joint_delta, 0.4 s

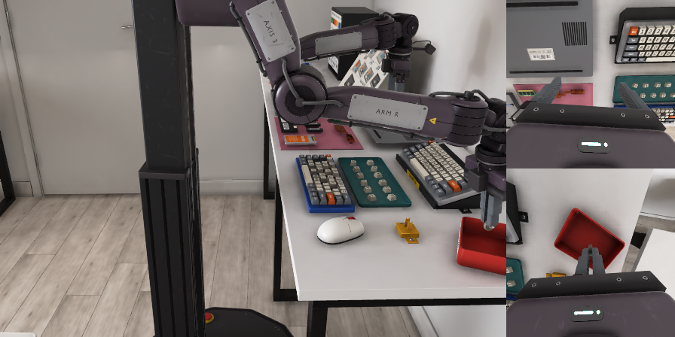R joints 20 1 1 66 -19 -78 -2, 579 -203 906, 14 5 -99, 34 -94 0, 6. L joints 11 6 14 89 18 -102 -32, 488 372 986, 0 0 -100, 0 -100 0, 110. Torso joints 931. Base. Camera 180 -1068 1386, -7 91 -41, 100 8 0

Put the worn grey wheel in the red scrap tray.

R499502496493503511500501 L501500499499500500501500 B500500500
